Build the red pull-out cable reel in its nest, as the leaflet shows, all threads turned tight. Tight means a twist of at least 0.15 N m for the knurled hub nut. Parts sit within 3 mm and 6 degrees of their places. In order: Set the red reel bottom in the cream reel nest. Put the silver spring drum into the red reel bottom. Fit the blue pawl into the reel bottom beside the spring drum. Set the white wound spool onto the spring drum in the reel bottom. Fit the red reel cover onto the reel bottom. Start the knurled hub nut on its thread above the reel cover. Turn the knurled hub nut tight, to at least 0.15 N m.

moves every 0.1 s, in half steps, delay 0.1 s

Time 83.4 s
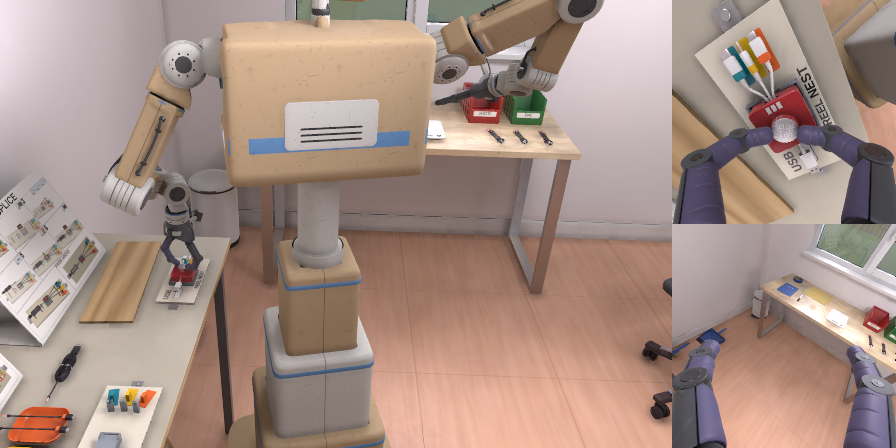C530 R584634673458540581582479553126t500426646i500574647e620555593 L400740610499600499583500444021t500520630i500483630e388655557

L500500500501614498500
L503500499501616498500
L503500499498614499500
L501500498498614499500
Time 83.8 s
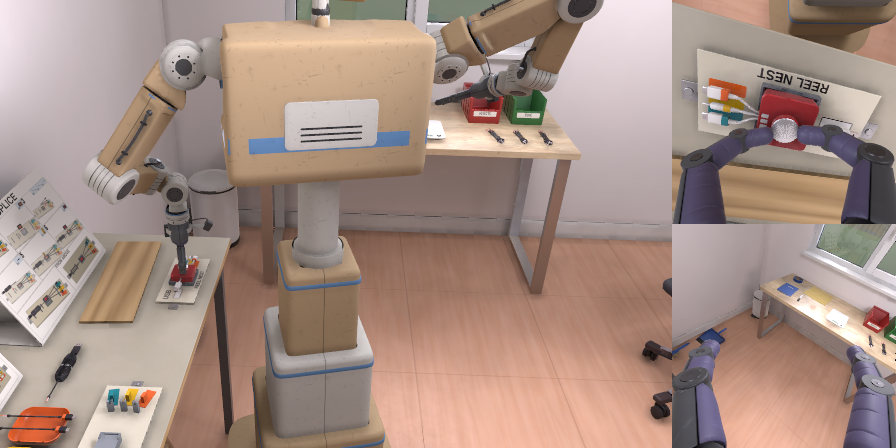C530 R584634673458540581582479553126t500426646i500574647e620555593 L400740610500600500516500401021t500520630i500483630e378650562

L501500498499616497500
L501500496501616498500
L501502496500614500500
L501502496500614500500
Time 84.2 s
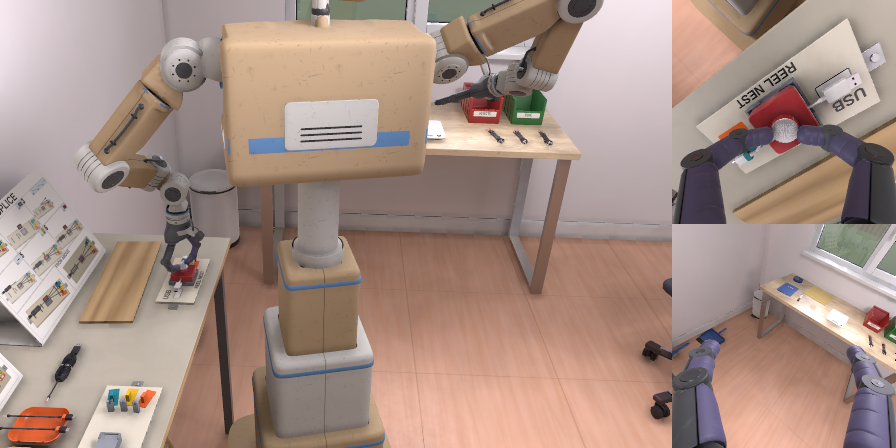C530 R584634673458540581582480553126t500426646i500574647e620555593 L400740610500600500438500422021t500520630i500483630e372646567

L501500496498616499500
L500500496498616499500
L500500496501616498500
L500500496501614498500
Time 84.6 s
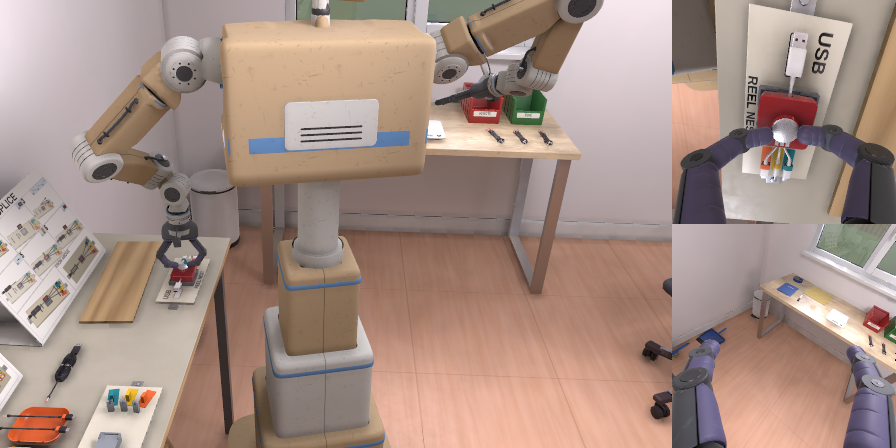C530 R584634673458541581582480553126t500426646i500574647e620555593 L400740610499600499400499493021t500520629i500483630e369643572

L499500497500616500500
L499500497500616500500
L497500497500616500500
L497500497498616499500
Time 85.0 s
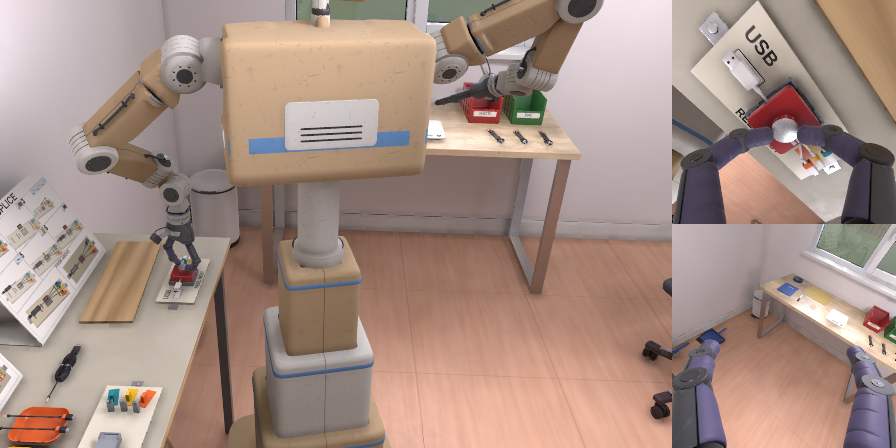C530 R584634673458540581582480553126t500426646i500574647e620555593 L400740609500600500427500568021t500520629i500483630e366640576

L497498497498618499500
L497498497501616498500
L496500499501616498500
L498498499500614500500
